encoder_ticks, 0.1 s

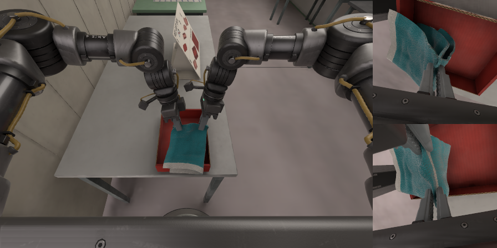R joints 94 16 -102 96 -68 23 83, 460 -57 949, -30 23 -92, 95 1 -31, 8. L joints 95 13 -101 99 -66 15 89, 458 27 950, -20 -23 -95, 98 -1 -20, 8. Torso joints 756. Base. Head 0 55. Camera 122 -1 1441, 57 0 -82, 0 -100 0
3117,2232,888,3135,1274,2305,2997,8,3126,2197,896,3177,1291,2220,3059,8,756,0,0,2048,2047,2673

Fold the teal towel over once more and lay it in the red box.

3110,2205,866,3055,1270,2327,2944,6,3114,2185,877,3099,1292,2252,2997,4,756,0,0,2048,2047,2673
